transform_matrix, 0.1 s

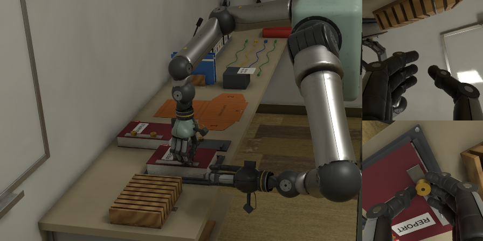R 495 -27 77, 0 1 -100, 42 91 1, 19, tips 0 -18 145, 23 13 146, 0 19 147, -23 13 145. L 356 200 138, 98 -18 -7, 19 91 37, 15, tips 0 18 144, 23 -15 146, 0 -15 146, -23 -15 146. Base. Camera -31 1720 956, 27 -89 -38, -96 -27 -6
right matrix: -0.909 0.417 -0.003 0.495 0.417 0.909 0.008 -0.027 0.006 0.006 -1.000 0.077; gripper: 0.019; thumb: 0.000 -0.018 0.145; index: 0.023 0.013 0.146; middle: 0.000 0.019 0.147; ring: -0.023 0.013 0.145
left matrix: 0.005 0.194 0.981 0.356 0.373 0.910 -0.182 0.200 -0.928 0.367 -0.068 0.138; gripper: 0.015; thumb: 0.000 0.018 0.144; index: 0.023 -0.015 0.146; middle: 0.000 -0.015 0.146; ring: -0.023 -0.015 0.146
base: 0.000 0.000 0.000

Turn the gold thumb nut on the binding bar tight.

right matrix: -0.628 0.779 -0.001 0.495 0.779 0.628 0.008 -0.026 0.006 0.005 -1.000 0.076; gripper: 0.020; middle: 0.000 0.020 0.147
left matrix: 0.004 0.195 0.981 0.357 0.373 0.910 -0.182 0.200 -0.928 0.367 -0.069 0.138; index: 0.023 -0.016 0.146; ring: -0.023 -0.016 0.146
